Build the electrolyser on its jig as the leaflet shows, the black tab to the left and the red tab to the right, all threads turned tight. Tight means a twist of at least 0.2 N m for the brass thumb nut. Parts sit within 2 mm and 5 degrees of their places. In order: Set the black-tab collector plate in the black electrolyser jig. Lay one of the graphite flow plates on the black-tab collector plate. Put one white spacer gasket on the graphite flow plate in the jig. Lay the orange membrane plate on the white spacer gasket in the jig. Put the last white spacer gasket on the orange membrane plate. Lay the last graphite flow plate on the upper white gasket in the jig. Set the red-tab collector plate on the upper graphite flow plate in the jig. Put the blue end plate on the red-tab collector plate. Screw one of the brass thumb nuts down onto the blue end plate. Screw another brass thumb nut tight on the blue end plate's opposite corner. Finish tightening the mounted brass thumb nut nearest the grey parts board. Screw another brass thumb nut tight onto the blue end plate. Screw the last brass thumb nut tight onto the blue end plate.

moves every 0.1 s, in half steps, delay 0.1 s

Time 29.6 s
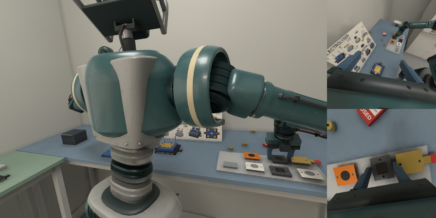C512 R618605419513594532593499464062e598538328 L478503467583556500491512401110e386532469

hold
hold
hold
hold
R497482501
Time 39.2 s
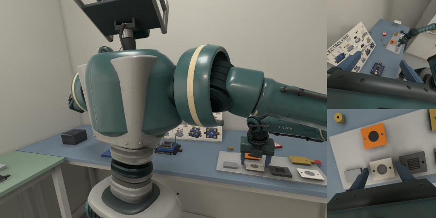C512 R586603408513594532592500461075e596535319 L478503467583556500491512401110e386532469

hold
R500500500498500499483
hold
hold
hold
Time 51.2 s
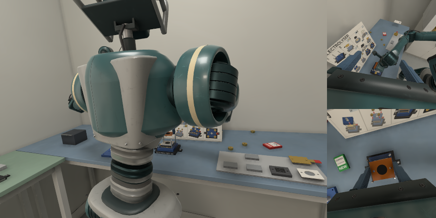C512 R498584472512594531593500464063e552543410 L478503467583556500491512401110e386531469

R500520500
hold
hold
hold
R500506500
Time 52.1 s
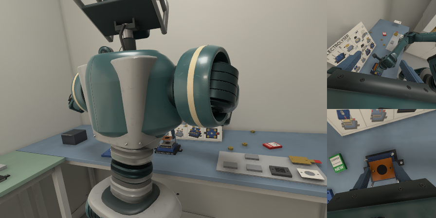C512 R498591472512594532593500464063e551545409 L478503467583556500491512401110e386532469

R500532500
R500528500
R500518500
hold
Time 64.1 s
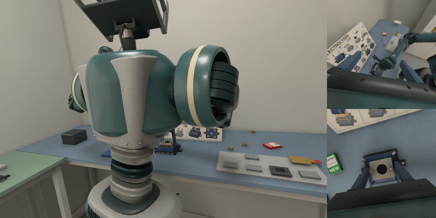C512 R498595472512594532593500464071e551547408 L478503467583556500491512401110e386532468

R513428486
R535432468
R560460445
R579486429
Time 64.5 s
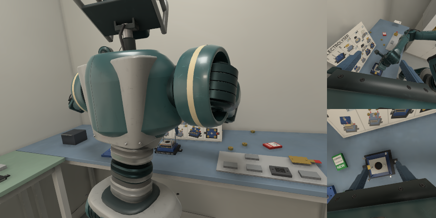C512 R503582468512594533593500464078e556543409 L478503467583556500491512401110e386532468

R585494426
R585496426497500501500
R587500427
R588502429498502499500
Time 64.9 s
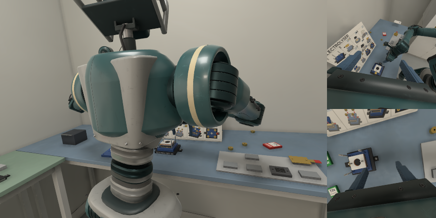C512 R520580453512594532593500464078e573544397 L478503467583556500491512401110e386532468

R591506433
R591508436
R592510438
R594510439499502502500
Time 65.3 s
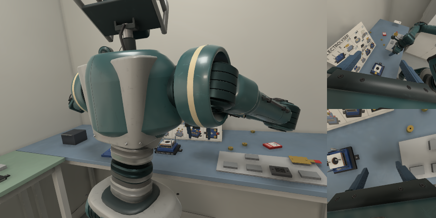C512 R539581439513594532593500463078e589543378 L478503467583556500491512401110e386532468

R593512441
R593512441
R593510441
R593512441500502500500
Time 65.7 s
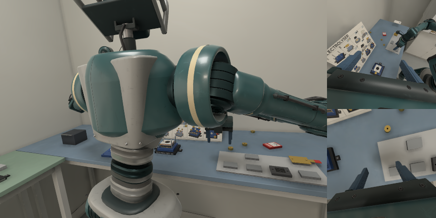C512 R559584427512594532593500463078e598540354 L478503467583556500491512401110e386532468

R593510441
R593512441
R595514442500502500500
R593520441
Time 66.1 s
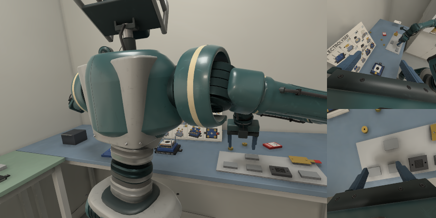C512 R578586414513594532593500462078e600532330 L478503467583556500491512401110e386532469

R592522443
R590524444
R587526445501502498500
R570530456
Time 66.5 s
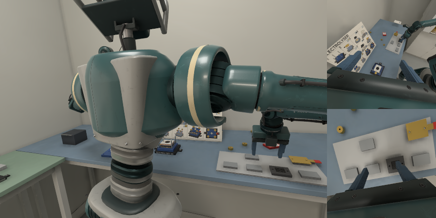C512 R597591402513594531592500462078e597524313 L478503467583556500491512401110e386532469

R539534475
R513528491
R503514499
hold
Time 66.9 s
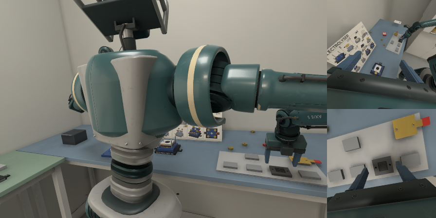C512 R605597397513594532592500461078e595521308 L478503467583556500491512401110e386532468

hold
R500512500500500500497
R502522501500500500497
R503528499
R503528499
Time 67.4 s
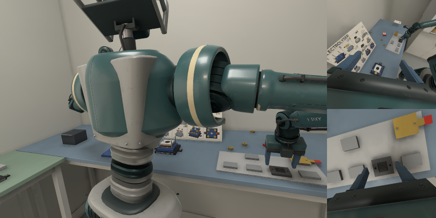C512 R605599397513594532592500461075e595522309 L478503467583556500491512401110e386532468

R500526500
R500522500
R500512500
hold
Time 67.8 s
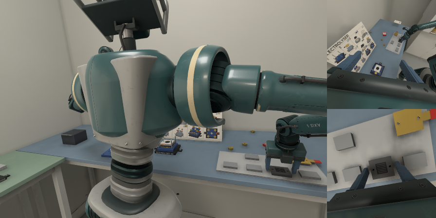C512 R605605397513594531592500461075e596524310 L478503467583556500491512401110e386532468

hold
R500500500500500500483
hold
hold
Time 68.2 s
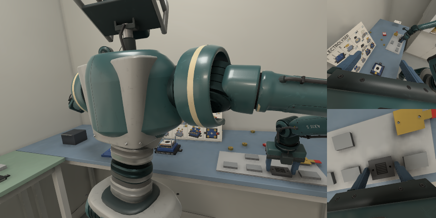C512 R605605397513594532592500461066e596525310 L478503467583556500491512401110e386532468

hold
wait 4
R499482502
R494466504
R471452519
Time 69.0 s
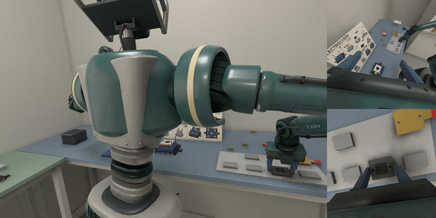C512 R605604397513594531592500461063e596524310 L478503467583556500491512401110e386532468

R440450536499498502500
R420452550e515516543
R413460555e518524555
R409466558e517534570
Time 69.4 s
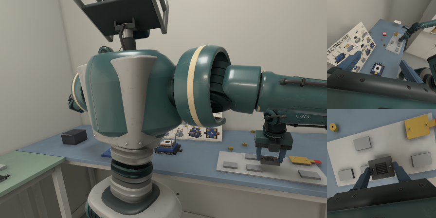C512 R595594404513594531592500462063e597525314 L478503466583556500491512401110e386532469

R408468557e514538580
R408472557500498500500e511538592
R409476560
R408480562
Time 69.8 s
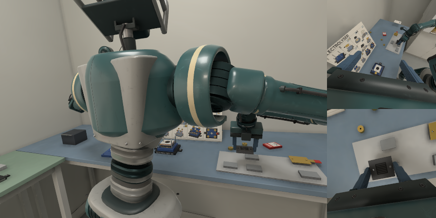C512 R576587416513594532592500462063e600532330 L478503467583556500491512401110e386532468

R409484563
R409486563498498499500
R409486563
R407486564e462516619
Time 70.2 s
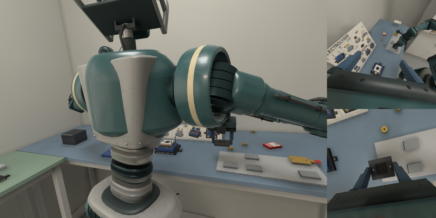C512 R557584429513594532593500463063e598540354 L478503467583556500491512401110e386532469

R407484564
R409484563
R409486563502498501500
R409490564
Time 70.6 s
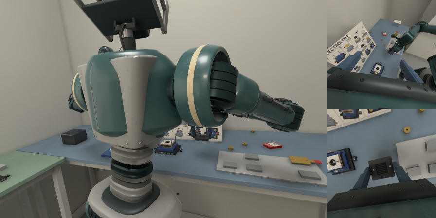C512 R538581442513594531593500463063e588543379 L478503467583556500491512401110e386532468

R409492564
R409496564
R409502567
R411506568
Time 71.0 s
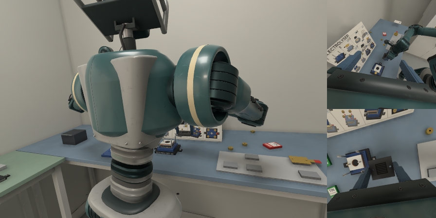C512 R519579455512594531593500463063e573543397 L478503467583556500491512401110e386532468

R415510565503498499500
R429518554
R449524542
R473532523
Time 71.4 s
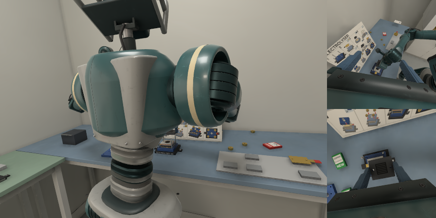C512 R501581469513594532593500464063e556542409 L478503467583556500491512401110e386532468

R491532509
R500522500
hold
hold
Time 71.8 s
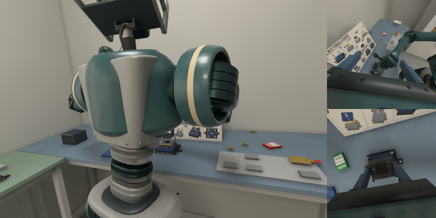C512 R498587472512594532593500464063e551544410 L478503467583556500491512401110e386532468

hold
R502506501
R502512501
R503516499
R501516498
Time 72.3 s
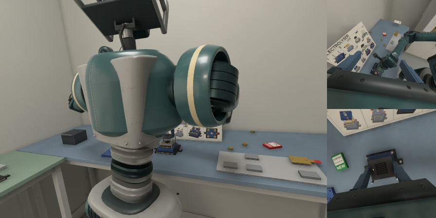C512 R498588471512594532593500464063e551544409 L478503467583556500491512401110e386532468

R500522500
R500526500
R500522500
R500514500
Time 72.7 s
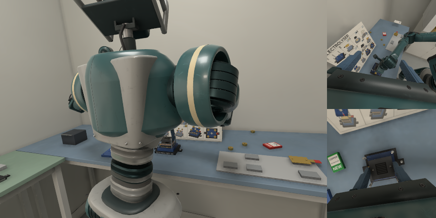C512 R498593471512594532593500464063e551546409 L478503467583556500491512401110e386532468

hold
hold
hold
R500500500498500499510
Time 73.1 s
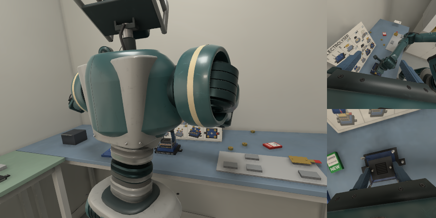C512 R498595471512594532593500464063e551547408 L478503467583556500491512401110e386532468

R500500500498500499508
hold
hold
R500492500
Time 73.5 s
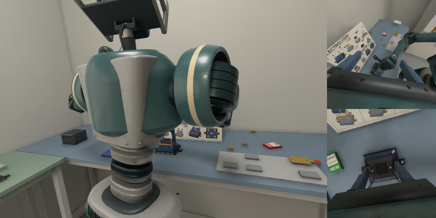C512 R498595471512594532593500464071e551547408 L478503467583556500491512401110e386532468

R500476500
R508454497500498500500
R521434493500494500500
R545434484500486500500
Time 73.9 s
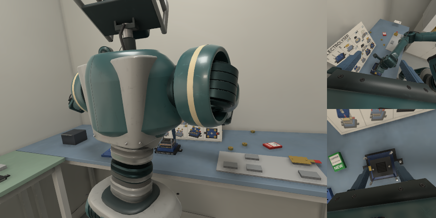C512 R499588471512594532594500465071e552545409 L478503467583556500491512401110e386532468

R573458473500476500500
R594482466499470502500
R601490462499468502500
R598494459500468500500
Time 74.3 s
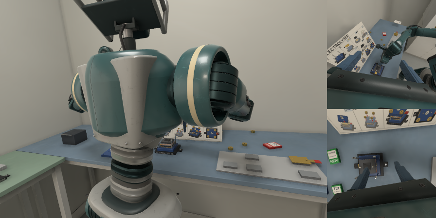C512 R515580465506594533598500482071e567541403 L478503467583556500491512401110e386532468

R596500458500468500500
R597506456500470500500
R597510456500470500500
R595510455500468500500
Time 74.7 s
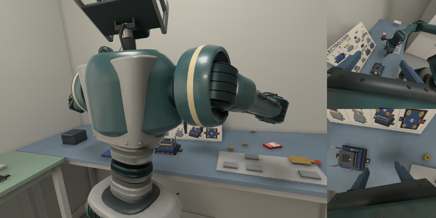C512 R535580457498594535600500505071e586539386 L478503467583556500491512401110e386532468

R595510455498468499500
R595510455498468499500
R595510455500468500500
R598510454500468500500
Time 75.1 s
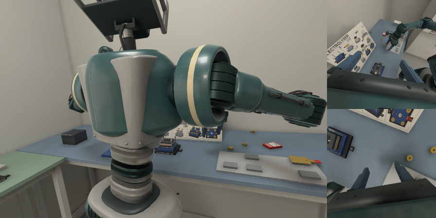C512 R555582447491594533596500528071e596537366 L478503467583556500491512401110e386532468

R598510454500468500500
R597508456500468500500
R597510456501468498500
R598510454501468498500
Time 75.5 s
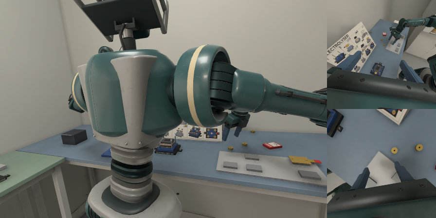C512 R575584437483594529587500549071e601533349 L478503467583556500491512401110e386532468

R598510454500468500500
R599510457500468500500
R598512459501468498500
R600510460501468498500
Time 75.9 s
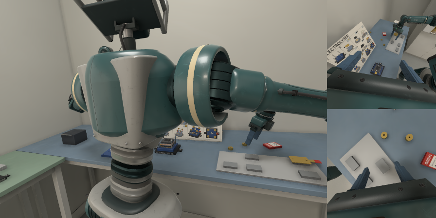C512 R596587428477594525574500567071e602531340 L478503467583556500491512401110e386532468

R602510460501468498500
R602510460501468498500
R602510460499466497500
R599512461499468497500
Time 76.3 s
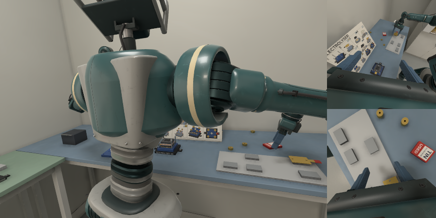C512 R617589419472594520557500582071e602530340 L478503467583556500491512401110e386532468

R596514462499470497500
R577520471499476497500
R542528483501486498500
R513528495
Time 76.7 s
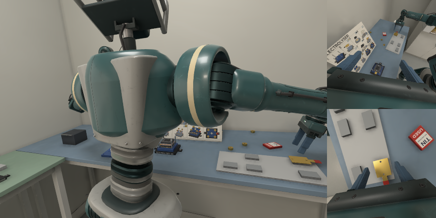C512 R634592413469594514540500592071e602531348 L478503467583556500491512401110e386532468

R503516499
hold
R500500500498500499500
R500500500
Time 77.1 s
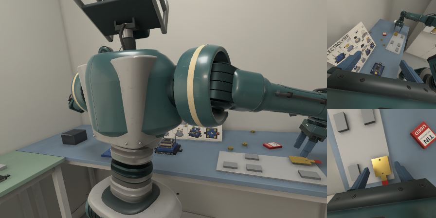C512 R634595412469594514539500592071e601532350 L478503467583556500491512401110e386532468

hold
R498508499500498500497
R496520498
R495530497
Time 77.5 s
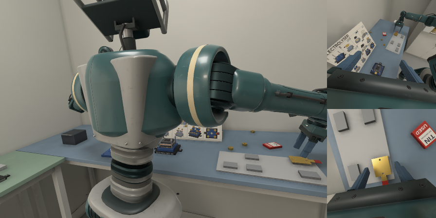C512 R634596412469594513538500592068e601532350 L478503467583556500491512401110e386532468

R495532497
R496528498
R498524499
R500516500
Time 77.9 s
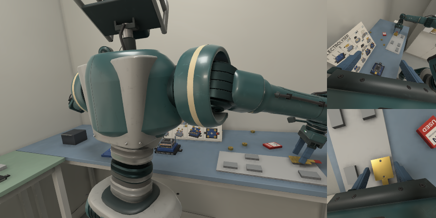C512 R633602412469594513538500592068e600534351 L478503467583556500491512401110e386532468

R500506500500498500500
hold
hold
R500500500500500500480
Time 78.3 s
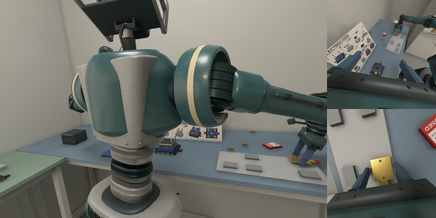C512 R633604412468594513538500593068e600535351 L478503467583556500491512401110e386532468

hold
hold
hold
hold
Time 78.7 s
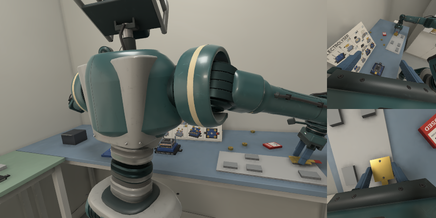C512 R633604412468594513538500593055e600535351 L478503467583556500491512401110e386532468

R500500500500500500492
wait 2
R499484502
R491470505
R463460516
R433462528
R411468537
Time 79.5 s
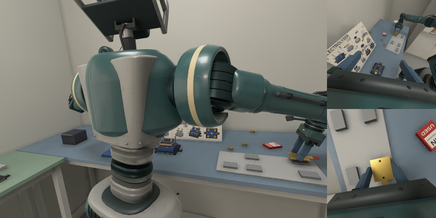C512 R630599413469594513538500593055e601534348 L478503467583556500491512401110e386532468

R402476541
R399482542
R399482542e502496505
R398482541501498503500
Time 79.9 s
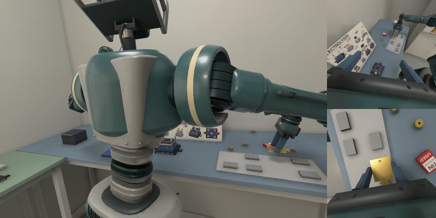C512 R611593421470594513538500593055e601533344 L478503467583556500491512401110e386532468

R399482542
R398484541499500502500
R400484540
R398484540
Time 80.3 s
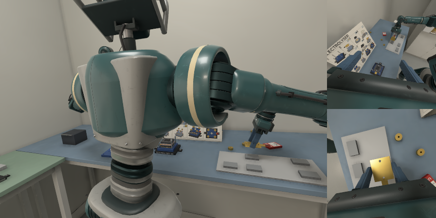C512 R590590430469594513537500593055e601533348 L478503467583556500491512401110e386532469

R400484540499498502500
R400484540
R400484540
R398484540
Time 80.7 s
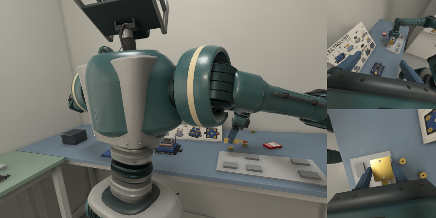C512 R569587438468594512537500593055e599535358 L478503467583556500491512401110e386532468

R400484540
R400484540
R400484540
R400484540500498500500
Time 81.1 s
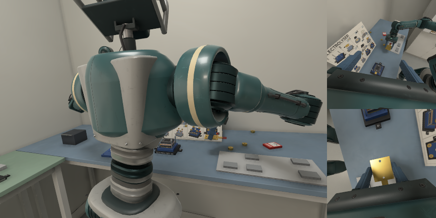C512 R549584447468594512537500593055e595537371 L478503467583556500491512401110e386532468

R400486540
R401490543
R402492546
R401496548
